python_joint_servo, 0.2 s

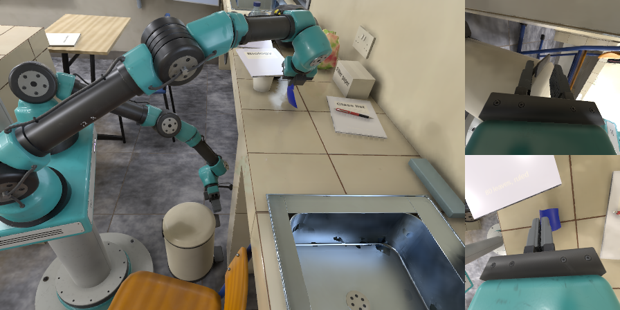R joints -15 59 40 15 68 114, 831 -30 1069, 16 59 -79, 97 -26 0, 2. L joints 13 112 33 53 61 -58, 615 30 373, 1 -91 -42, -12 -42 90, 31. Camera 349 -795 1491, 27 70 -66, 95 -30 7
right.servo_j([-0.258, 1.023, 0.705, 0.258, 1.190, 1.989])
right.gripper.move(0.002)
left.servo_j([0.230, 1.957, 0.572, 0.922, 1.057, -1.007])
left.gripper.move(0.031)

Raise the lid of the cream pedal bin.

right.servo_j([-0.298, 0.921, 0.894, 0.221, 1.200, 1.941])
right.gripper.move(0.004)
left.servo_j([0.206, 2.012, 0.489, 0.928, 1.064, -0.971])
